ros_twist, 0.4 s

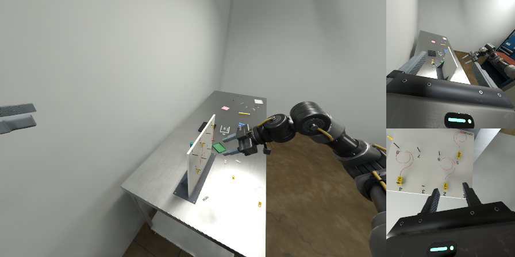R 519 -211 350, 38 64 -67, -92 28 -26, 56. L 415 289 606, 62 -77 -12, -77 -63 11, 110. Base. Camera 137 -13 734, 81 -12 -58, -15 -99 0

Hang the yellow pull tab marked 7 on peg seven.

right_twist: {linear: {x: 0.026, y: 0.016, z: -0.045}, angular: {x: 0.13, y: 0.45, z: -0.49}}
right_gripper: {position: 0.056}
left_twist: {linear: {x: 0.000, y: 0.000, z: 0.000}, angular: {x: 0.00, y: 0.00, z: 0.00}}
left_gripper: {position: 0.110}
cmd_vel: {linear: {x: 0.000, y: 0.000}, angular: {z: 0.000}}
